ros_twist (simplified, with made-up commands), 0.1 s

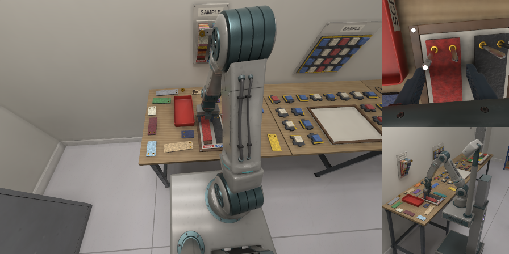R 475 18 43, 10 0 -99, -1 -100 0, 59. Base. Head -5 56. Camera -5 144 695, 56 -5 -83, -9 -100 0

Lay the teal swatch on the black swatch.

twist: {linear: {x: -0.018, y: -0.049, z: 0.079}, angular: {x: 0.00, y: 0.00, z: 0.00}}
gripper: {position: 0.059}
cmd_vel: {linear: {x: 0.000, y: 0.000}, angular: {z: 0.00}}
head: {pan: 0.00, tilt: 0.00}
